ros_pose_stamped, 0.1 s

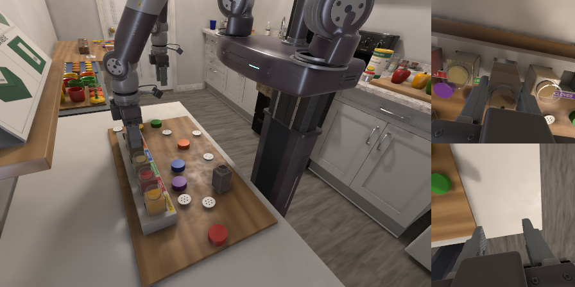R 266 -438 163, 0 0 -100, 0 -100 0, 56. L 467 -52 126, 0 0 -100, 0 -100 0, 43. Base. Camera 525 525 495, -43 -71 -57, -88 47 7
right_pose: {position: {x: 0.2660, y: -0.4377, z: 0.1632}, orientation: {x: 1.000, y: -0.001, z: 0.001, w: 0.002}}
right_gripper: {position: 0.0564}
left_pose: {position: {x: 0.4674, y: -0.0515, z: 0.1258}, orientation: {x: 1.000, y: -0.001, z: 0.000, w: 0.000}}
left_gripper: {position: 0.0434}
base: {forward: 0.0000, left: 0.0000, turn_left: 0.000}

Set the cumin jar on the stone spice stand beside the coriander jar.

right_pose: {position: {x: 0.2657, y: -0.4375, z: 0.1634}, orientation: {x: 1.000, y: 0.000, z: 0.001, w: 0.002}}
left_pose: {position: {x: 0.4665, y: -0.0518, z: 0.1138}, orientation: {x: 1.000, y: -0.002, z: 0.001, w: 0.000}}
left_gripper: {position: 0.0355}
base: {forward: -0.0002, left: 0.0000, turn_left: 0.000}
